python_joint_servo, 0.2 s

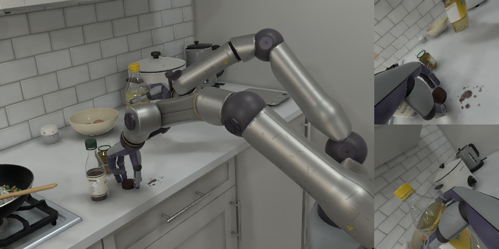R joints 8 29 89 50 -45 25, 674 -495 1071, 98 -4 -21, -4 -100 0, 106, tips 17 -12 136, 28 114 138, 5 115 138, -18 115 133. L joints -35 58 64 -22 34 8, 632 -132 930, -1 -1 -100, -79 61 0, 52, tips 16 -18 136, 26 -86 138, 6 -86 138, -11 -31 88. Camera 286 935 1505, 14 -92 -35, -99 -13 -7
right.servo_j([0.144, 0.502, 1.562, 0.874, -0.782, 0.435])
right.gripper.move(0.106)
right.move_thumb(0.017, -0.012, 0.136)
right.move_index(0.028, 0.114, 0.138)
right.move_middle(0.005, 0.115, 0.138)
right.move_ring(-0.018, 0.115, 0.133)
left.servo_j([-0.609, 1.013, 1.110, -0.377, 0.597, 0.139])
left.gripper.move(0.052)
left.move_thumb(0.016, -0.018, 0.136)
left.move_index(0.026, -0.086, 0.138)
left.move_middle(0.006, -0.086, 0.138)
left.move_ring(-0.011, -0.031, 0.088)

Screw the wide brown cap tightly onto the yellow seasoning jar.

left.servo_j([-0.609, 1.014, 1.112, -0.378, 0.594, 0.140])
left.move_thumb(0.016, -0.017, 0.136)
left.move_index(0.026, -0.087, 0.138)
left.move_middle(0.005, -0.086, 0.137)
